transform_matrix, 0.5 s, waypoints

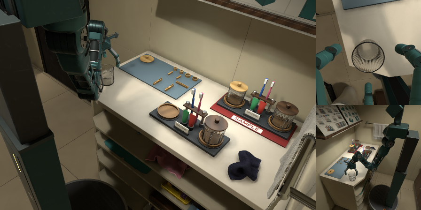R 389 265 123, 16 0 -99, -52 -85 -8, 117, tips 0 -67 153, 58 33 153, -58 34 153. Base. Camera -263 -728 821, 57 52 -63, 72 -69 8
matrix: 0.839 -0.519 0.159 0.389 -0.526 -0.850 -0.001 0.265 0.136 -0.083 -0.987 0.123; gripper: 0.117; thumb: 0.000 -0.067 0.153; index: 0.058 0.033 0.153; middle: -0.058 0.034 0.153
base: 0.000 0.000 0.000

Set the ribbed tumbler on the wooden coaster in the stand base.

matrix: 0.844 -0.512 0.159 0.390 -0.518 -0.855 0.001 0.265 0.136 -0.084 -0.987 0.114; gripper: 0.108; thumb: 0.000 -0.061 0.153; index: 0.054 0.031 0.153; middle: -0.054 0.032 0.153
